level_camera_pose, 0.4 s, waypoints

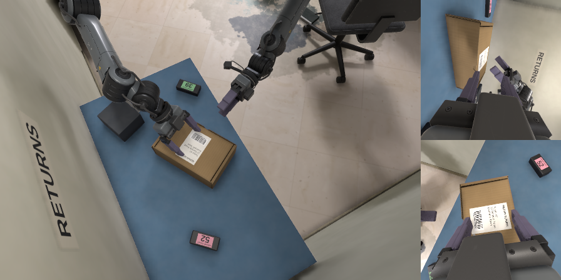R -87 846 332, 50 80 -33, -52 -2 -85, 89. L 30 846 445, -64 18 -75, -10 -98 -15, 50. Camera 988, -1 93 37, 100 2 0
R478712333550580467448498415089 L508712361436518425490402485050

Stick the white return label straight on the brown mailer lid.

R483722332549580466447497415078 L509710362436517425491402485050
